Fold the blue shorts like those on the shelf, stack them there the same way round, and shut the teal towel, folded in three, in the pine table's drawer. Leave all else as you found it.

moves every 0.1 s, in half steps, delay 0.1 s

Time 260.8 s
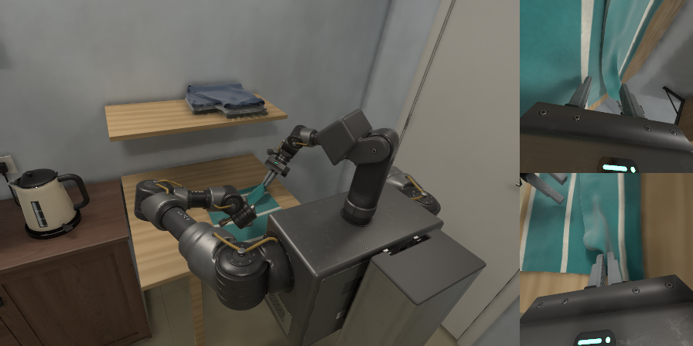C533 R521691515450577460434496575006e597617492 L500693475500557582472421555050e437633408

R510496488503486503500 L532500518503502499500
R509498486503486503500 L530500518503502499500
R510500486501488503500 L527502515501504496500
R508500488501490503500 L522502511
R507498492501492503500 L515502507
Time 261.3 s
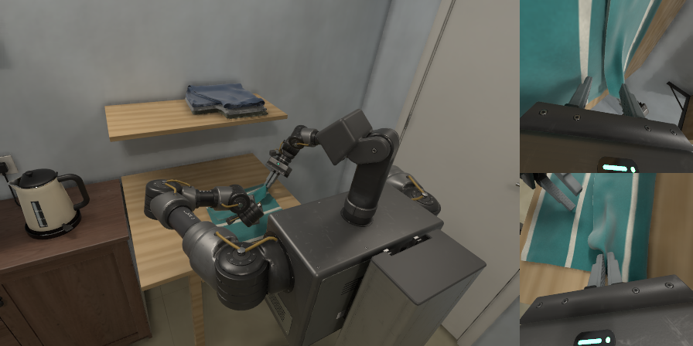C533 R523690512453577456426494567006e598616492 L507694479503557582472421555050e441635411

L509498505
hold
hold
L500500500
hold
hold
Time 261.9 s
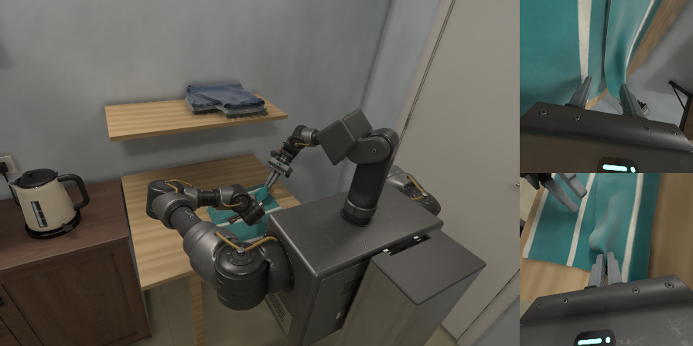C533 R523690512453576455425493566006e598615492 L508694480503556582472421555050e442635412

L505500506e505494506
L511502512e512498510
L516504522e519500514
L523506528e524504518
L523506534502500501500e528500519
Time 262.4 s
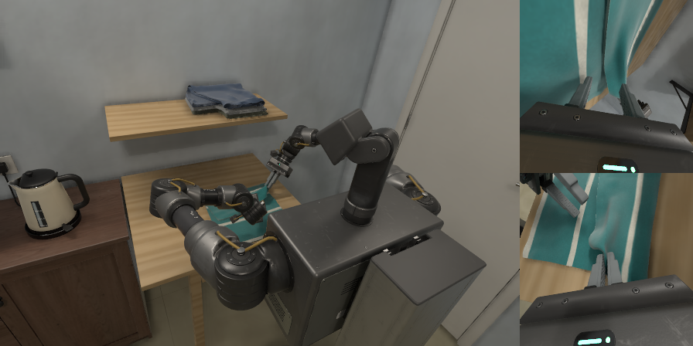C533 R523690511453576455425493566006e598615492 L511695484503556582472421555050e445635414

L524504537e528502519
L520504538
L518502537
L510502535
L504500533
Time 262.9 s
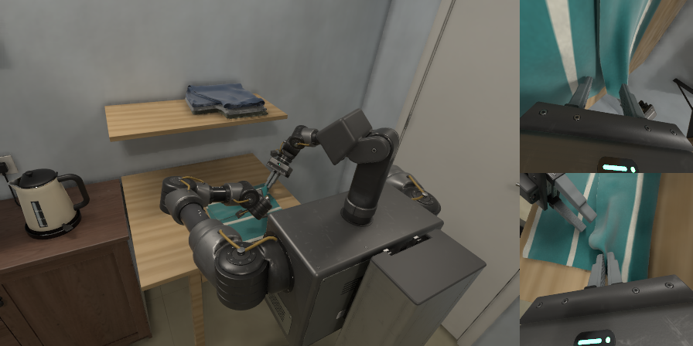C533 R523690512453576455425493566006e598615492 L515696493503556583472421554050e450636418

L499500535
L497500537
L497498537
L495498536
L494498532e508490507
